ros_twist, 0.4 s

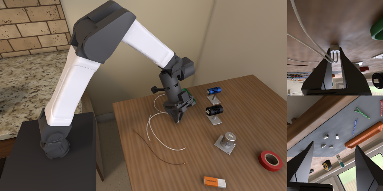R 300 -302 81, 71 11 -70, 36 79 50, 75. L 476 372 15, 29 -54 -79, 88 47 1, 16. Camera 264 -5 544, 14 70 -70, 98 -19 1

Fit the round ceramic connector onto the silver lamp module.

right_twist: {linear: {x: 0.000, y: 0.000, z: 0.000}, angular: {x: 0.00, y: 0.00, z: 0.00}}
right_gripper: {position: 0.075}
left_twist: {linear: {x: 0.037, y: -0.044, z: 0.111}, angular: {x: 0.00, y: 0.00, z: 0.32}}
left_gripper: {position: 0.011}
